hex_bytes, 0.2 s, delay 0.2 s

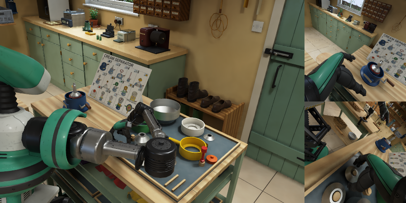R -116 706 955, -2 100 0, -91 -2 41, 62, tips 15 9 124, 24 86 126, 6 85 126, -10 40 66, -21 39 60. L -607 567 1259, 81 57 11, 14 -1 -99, 96, tips 15 12 123, 23 -106 124, 6 -106 125, -10 -40 66, -21 -39 60. Base. Camera 738, 2 45 89, 100 -5 0

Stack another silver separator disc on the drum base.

8008018068008008006597FF82A8008007D78008007DA7FF800800800800800800800800800800800800000800800800800800800800800800800800800800800800800800800
